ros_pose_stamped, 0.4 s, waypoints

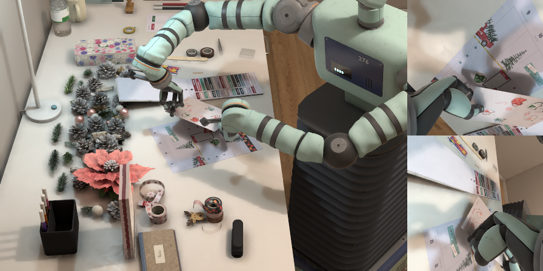R 450 -388 69, 25 26 -93, -97 2 -25, 0, tips 18 37 68, 15 40 104, 5 37 63. L 370 -271 53, -39 -88 -26, 14 -34 93, 0, tips 12 -33 104, 17 -38 104, 4 -44 105. Camera 1504 784 1300, -55 -54 -64, -70 71 0
right_pose: {position: {x: 0.4496, y: -0.3879, z: 0.0691}, orientation: {x: -0.699, y: 0.691, z: 0.002, w: 0.182}}
right_gripper: {position: 0.0000}
right_thumb: {thumb_x: 0.0178, thumb_y: 0.0370, thumb_z: 0.0676}
right_index: {index_x: 0.0148, index_y: 0.0397, index_z: 0.1044}
right_middle: {middle_x: 0.0052, middle_y: 0.0368, middle_z: 0.0627}
left_pose: {position: {x: 0.3702, y: -0.2710, z: 0.0528}, orientation: {x: 0.793, y: -0.058, z: -0.207, w: 0.570}}
left_gripper: {position: 0.0000}
left_thumb: {thumb_x: 0.0116, thumb_y: -0.0325, thumb_z: 0.1040}
left_index: {index_x: 0.0175, index_y: -0.0383, index_z: 0.1042}
left_middle: {middle_x: 0.0037, middle_y: -0.0443, middle_z: 0.1049}

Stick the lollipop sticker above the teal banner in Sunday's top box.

right_pose: {position: {x: 0.4315, y: -0.3928, z: 0.0641}, orientation: {x: -0.787, y: 0.580, z: 0.004, w: 0.211}}
right_thumb: {thumb_x: 0.0178, thumb_y: 0.0371, thumb_z: 0.0676}
right_index: {index_x: 0.0147, index_y: 0.0399, index_z: 0.1051}
right_middle: {middle_x: 0.0053, middle_y: 0.0365, middle_z: 0.0629}
left_pose: {position: {x: 0.3703, y: -0.2708, z: 0.0481}, orientation: {x: 0.794, y: -0.057, z: -0.206, w: 0.569}}
left_thumb: {thumb_x: 0.0170, thumb_y: -0.0495, thumb_z: 0.0979}
left_index: {index_x: 0.0156, index_y: -0.0269, index_z: 0.0982}
left_middle: {middle_x: 0.0038, middle_y: -0.0386, middle_z: 0.1020}
